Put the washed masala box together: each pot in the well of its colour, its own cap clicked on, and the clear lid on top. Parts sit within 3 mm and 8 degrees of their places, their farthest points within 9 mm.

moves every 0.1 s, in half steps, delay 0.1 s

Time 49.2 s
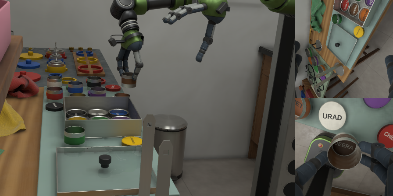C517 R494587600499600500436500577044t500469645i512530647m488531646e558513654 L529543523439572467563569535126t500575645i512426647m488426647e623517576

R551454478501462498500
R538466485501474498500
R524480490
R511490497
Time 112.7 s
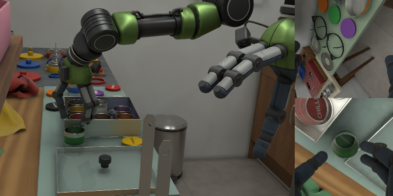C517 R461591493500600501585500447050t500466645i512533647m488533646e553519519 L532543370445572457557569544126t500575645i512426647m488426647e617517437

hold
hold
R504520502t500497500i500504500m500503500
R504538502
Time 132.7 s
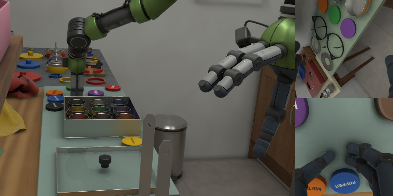C517 R449607583500600499523499403013t500479645i512511646m488507647e523506543 L532543370445572457557569544126t500575645i512426647m488426647e617517437

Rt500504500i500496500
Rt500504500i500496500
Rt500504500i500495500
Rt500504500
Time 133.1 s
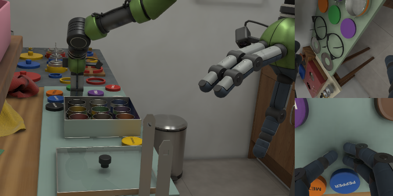C517 R449607583500600499523499403006t500482645i512507646m488504647e523506543 L532543370445572457557569544126t500575645i512426647m488426647e617517437

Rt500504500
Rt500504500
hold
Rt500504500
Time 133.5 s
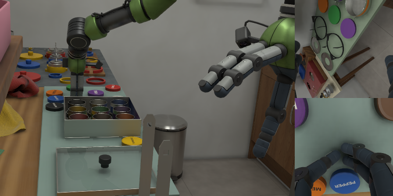C517 R449607583500600499522499403000t500487645i512504646m488504646e523506543 L532543370445572457557569544126t500575645i512426647m488426647e617517437

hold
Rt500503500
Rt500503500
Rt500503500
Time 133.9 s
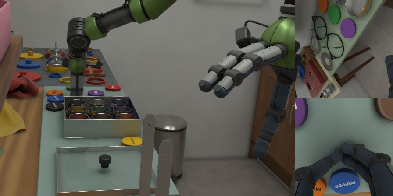C517 R449607582500600499522499403000t500490645i512504646m488504646e523506543 L532543370445572457557569544126t500575645i512426647m488426647e617517437

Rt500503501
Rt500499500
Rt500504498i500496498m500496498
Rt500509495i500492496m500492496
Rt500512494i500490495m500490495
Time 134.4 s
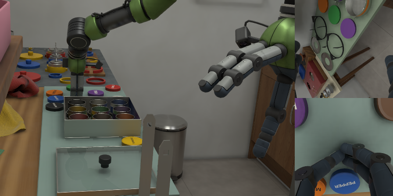C517 R449608582500600499522499403000t500494644i512502645m488502645e523506543 L532543370445572457557569544126t500575645i512426647m488426647e617517437

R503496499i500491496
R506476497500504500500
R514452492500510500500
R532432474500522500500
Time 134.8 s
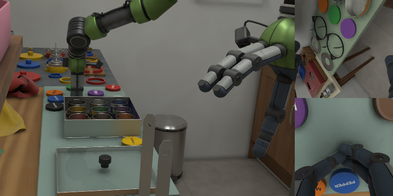C517 R449606582500600499521499402000t500495643i512501645m488501645e524506543 L532543371446572457557569544126t500575645i512426647m488426647e617517437

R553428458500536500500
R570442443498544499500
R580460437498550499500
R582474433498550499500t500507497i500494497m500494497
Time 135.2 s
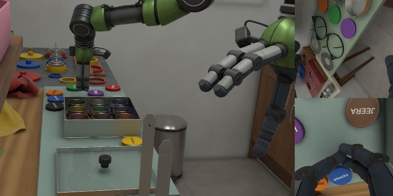C517 R459595575500600499499499400000t500495643i512501645m488501645e539515536 L532543370445572457557569544126t500575645i512426647m488426647e617517437

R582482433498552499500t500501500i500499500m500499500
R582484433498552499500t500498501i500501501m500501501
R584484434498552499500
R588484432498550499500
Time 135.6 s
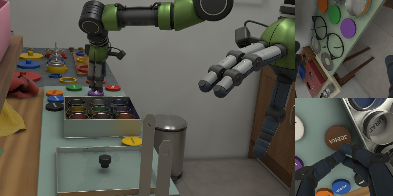C517 R470593565499600498474498404000t500493644i512502646m488503646e547518533 L532543370446572457557569544126t500575645i512426647m488426647e617517437

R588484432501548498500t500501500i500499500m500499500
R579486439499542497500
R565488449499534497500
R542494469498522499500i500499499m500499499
